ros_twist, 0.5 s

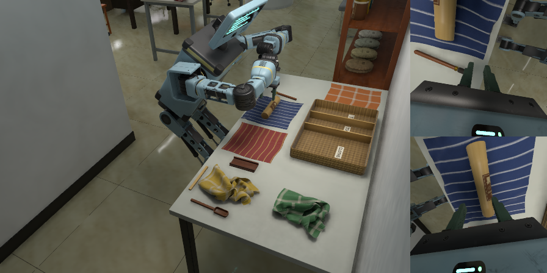R 417 -10 893, 0 -1 -100, 100 -2 0, 58. L 343 134 890, 0 0 -100, -100 0 0, 24. Base. Camera 907 -1525 1825, -41 69 -60, 88 47 -7

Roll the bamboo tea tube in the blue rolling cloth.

right_twist: {linear: {x: -0.101, y: -0.093, z: 0.027}, angular: {x: 0.01, y: 0.00, z: 0.01}}
right_gripper: {position: 0.049}
left_twist: {linear: {x: -0.001, y: -0.031, z: -0.036}, angular: {x: 0.00, y: 0.00, z: 0.00}}
left_gripper: {position: 0.023}
cmd_vel: {linear: {x: 0.000, y: 0.000}, angular: {z: 0.000}}
